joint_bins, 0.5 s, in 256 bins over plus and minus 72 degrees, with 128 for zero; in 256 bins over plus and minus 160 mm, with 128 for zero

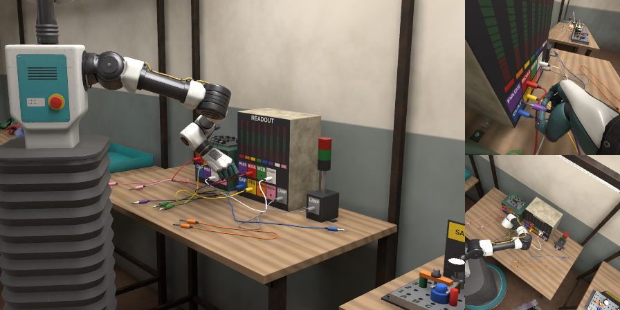R joints -24 74 100 -148 97 -9, 233 -585 935, 28 -41 -87, -82 -57 0, 2, tips 18 34 106, 19 57 108, 6 46 62, -10 43 56, -22 42 51. Torso joints 457. Base. Camera -1679 -402 1435, 97 -9 -21, -10 -100 0

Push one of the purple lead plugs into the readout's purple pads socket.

129 128 125 128 126 126 1 128 128 128 128 128 128 128 128 128 128 128 128 128 128 128 128 128 128 128
